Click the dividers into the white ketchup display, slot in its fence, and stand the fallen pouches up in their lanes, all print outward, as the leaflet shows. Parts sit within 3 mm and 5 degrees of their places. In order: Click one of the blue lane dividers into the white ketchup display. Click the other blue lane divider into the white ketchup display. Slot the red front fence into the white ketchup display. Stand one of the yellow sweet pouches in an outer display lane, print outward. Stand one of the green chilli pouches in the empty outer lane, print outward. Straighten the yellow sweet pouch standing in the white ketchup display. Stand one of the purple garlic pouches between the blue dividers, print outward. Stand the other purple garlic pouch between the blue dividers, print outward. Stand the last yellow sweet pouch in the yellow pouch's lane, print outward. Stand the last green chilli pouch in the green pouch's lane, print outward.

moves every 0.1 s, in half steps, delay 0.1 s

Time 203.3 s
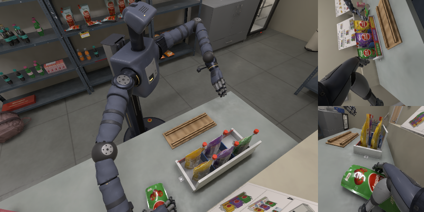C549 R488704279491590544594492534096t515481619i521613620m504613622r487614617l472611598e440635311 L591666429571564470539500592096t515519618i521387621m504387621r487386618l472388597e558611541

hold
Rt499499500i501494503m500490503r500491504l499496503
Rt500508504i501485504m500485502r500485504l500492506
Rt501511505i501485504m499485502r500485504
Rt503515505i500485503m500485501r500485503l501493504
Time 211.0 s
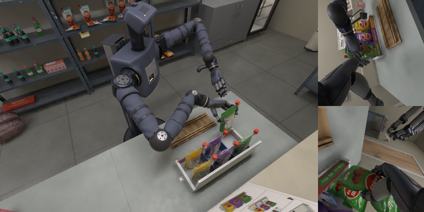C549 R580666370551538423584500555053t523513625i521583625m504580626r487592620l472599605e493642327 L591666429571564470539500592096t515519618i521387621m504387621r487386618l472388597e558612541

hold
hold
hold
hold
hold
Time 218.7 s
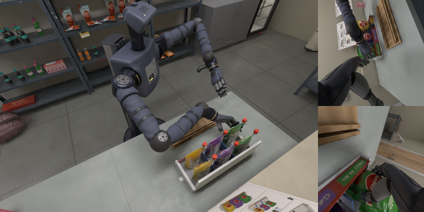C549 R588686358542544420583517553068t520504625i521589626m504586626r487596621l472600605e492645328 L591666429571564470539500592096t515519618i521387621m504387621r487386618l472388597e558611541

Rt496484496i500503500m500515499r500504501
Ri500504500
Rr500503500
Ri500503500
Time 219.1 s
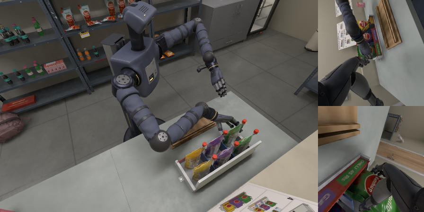C549 R588686358542544420583517553096t515485622i521594626m504604625r487602622l473600604e492645328 L591666429571564470539500592096t515519618i521387621m504387621r487386618l472388597e558611541

Ri500503500r500501500
Ri500503500
Ri500503500
Ri500504500
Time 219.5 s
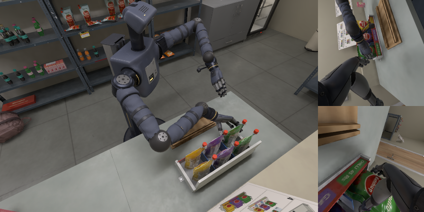C549 R588686358542544420583517553096t515483621i521598626m504605625r487603622l473601604e492645328 L591666429571564470539500592096t515519618i521387621m504387621r487386618l472388597e558611541

hold
hold
hold
Ri500501499
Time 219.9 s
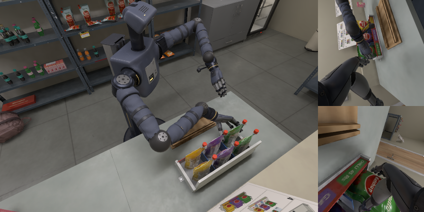C549 R588686358542544420583517553096t515483621i521601626m504605625r487603622l473601604e492645328 L591666429571564470539500592096t515519618i521387621m504387621r487386618l472388597e558611541

hold
R496494507i501500500
R488484518
R483474530i500499500
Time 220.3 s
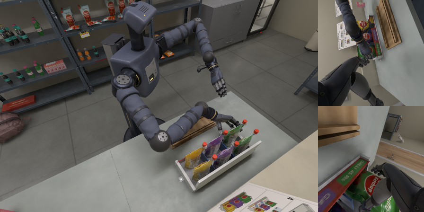C549 R587685359542544420583517553096t515483621i521602625m504605625r487603622l472601604e492645328 L591666429571564470539500592096t515519618i521387621m504387621r487386618l472388597e558611541

R479466539
R474464547500498500500 Li500497498
R465464554500496500500
R458462554e516486508
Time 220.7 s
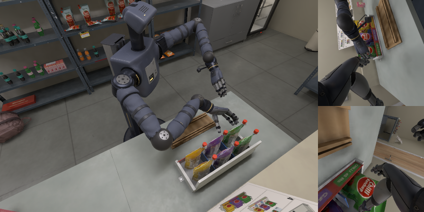C549 R582678368543544421583517554096t515483621i521601625m504605625r487603622l472601604e494644329 L591666429571564470539500592096t515519618i521387621m504387621r487386618l472388597e558611541

R455458550500502500500e521484511
R462462540e520488513
R472474527499504502500e517492511
R485486512
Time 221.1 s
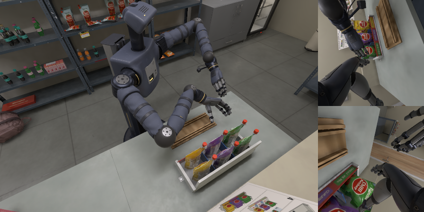C549 R573670378543544421583516554096t515483621i521601625m504605625r487603622l472601604e498641331 L591666430571564470539500592096t515519618i521388621m504387621r487386618l472388597e558612541

R495494504
hold
hold
hold
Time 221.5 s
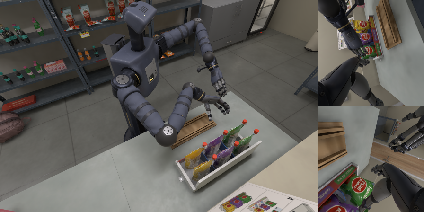C549 R572669379541544420583517553096t515483621i521601625m504605625r487603622l472601604e499640332 L591666429571564470539500592096t515519618i521388621m504387621r487386618l472388597e558612541

hold
hold
hold
hold
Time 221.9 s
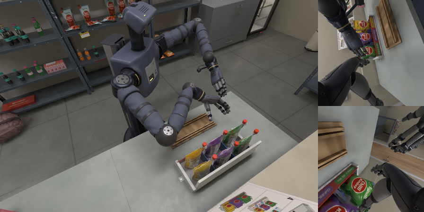C549 R572669379541544420583517553096t515483621i521601625m504605625r487603622l472601604e499640332 L591666429571564470539500592096t515519618i521388621m504387621r487386618l472388597e558612541

hold
hold
hold
hold
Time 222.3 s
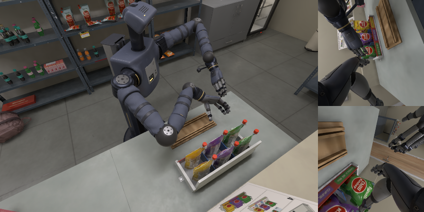C549 R572669379541544420583517553096t515483621i521601625m504605625r487603622l472601604e499640332 L591666429571564470539500592096t515519618i521388621m504387621r487386618l472388597e558612541

done
